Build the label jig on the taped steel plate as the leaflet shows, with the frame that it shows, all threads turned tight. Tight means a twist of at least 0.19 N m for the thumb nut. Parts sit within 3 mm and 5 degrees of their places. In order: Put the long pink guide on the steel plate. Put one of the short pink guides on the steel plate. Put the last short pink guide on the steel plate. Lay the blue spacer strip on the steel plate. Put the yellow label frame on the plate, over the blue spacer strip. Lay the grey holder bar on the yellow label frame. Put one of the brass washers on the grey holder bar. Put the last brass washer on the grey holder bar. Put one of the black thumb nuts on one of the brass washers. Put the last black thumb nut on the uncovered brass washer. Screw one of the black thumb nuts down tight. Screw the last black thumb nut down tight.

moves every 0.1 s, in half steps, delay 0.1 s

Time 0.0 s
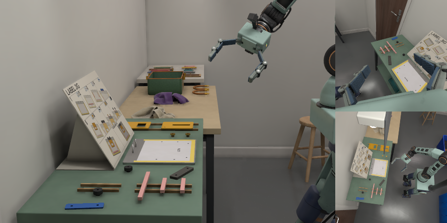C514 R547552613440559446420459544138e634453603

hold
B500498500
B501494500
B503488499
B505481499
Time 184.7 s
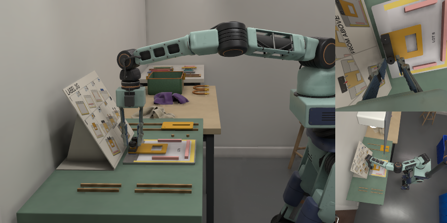C514 R466614633500600500600500504034e547527604

R500498500501398502500
R501500502501396502500
R500500500502396499500
R500500500502398499500
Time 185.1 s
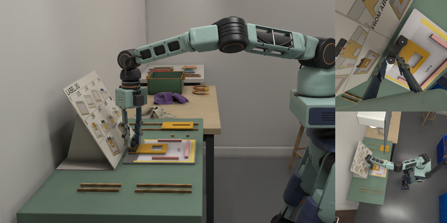C514 R466614633500600500568500573034e547523605

R500500500500398500500
R500500500500398500500
R500498500500396500500
R500500500502398499500
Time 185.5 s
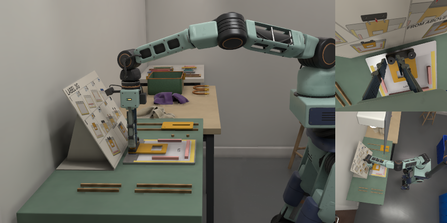C514 R466614633500600500498500600034e546521607

R499500502502398501500
R500500500500396500500
R502500499500398500500
R498500501500396500500
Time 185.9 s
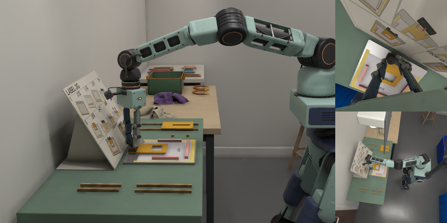C514 R466614634500600500429500570034e546517610

R500498500500396500500
R500500500500398500500
R500500500502398499500
R500500500502406499466
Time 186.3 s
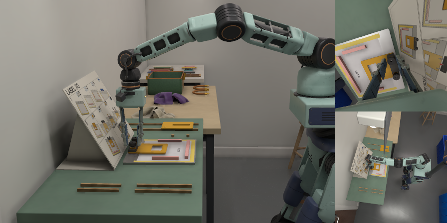C514 R466614633500600500400500500034e546514613

R500500500500456500500
R500500500500510500500
R499500502500560500500
R501500502500590500500
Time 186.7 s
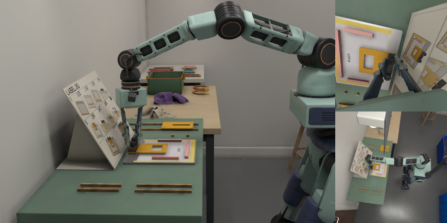C514 R466614633500600500406500466025e546513615

R501500502500602500500
R501500502500604500500
R501500502500604500500e504518480
R502500501500604500500
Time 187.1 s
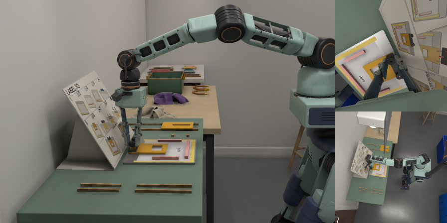C514 R466614633500600500407500536025e546516612

R502500501500606500500
R502500501500604500500
R502500499500602500500
R502500499500604500500
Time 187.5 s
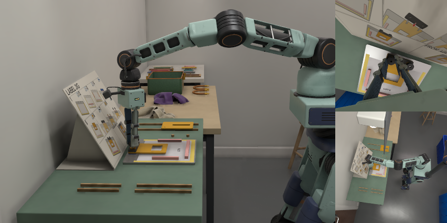C514 R466614634500600500459500591025e546519608

R504500499498604501500
R504500499498602501500
R504500499498604499500
R503500497498604499500
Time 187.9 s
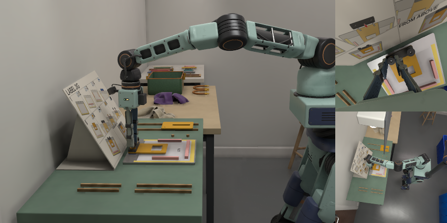C514 R466614634499600500535500594025e547522606

R503500497498604499500
R503500497498604499500
R503500497498604501500
R503500495498602501500
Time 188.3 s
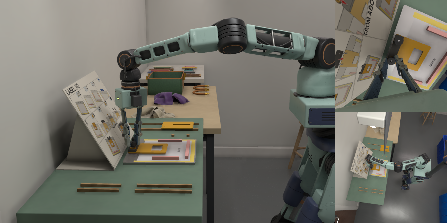C514 R466614634500600500591500541025e547525605

R501500496498602501500
R501500496498604501500
R501500496498604501500
R501500496498604501500
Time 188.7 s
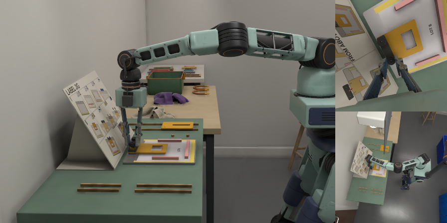C514 R466614634500600500594500465025e547527603

R501500496498604501500e500520492
R499500496498604501500
R499502496498604501500
R499502496498596501500
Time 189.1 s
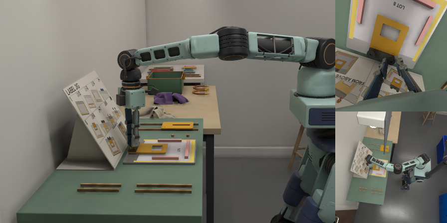C514 R466614634500600501542501409025e547531602

R499502496498560501500
hold
hold
hold
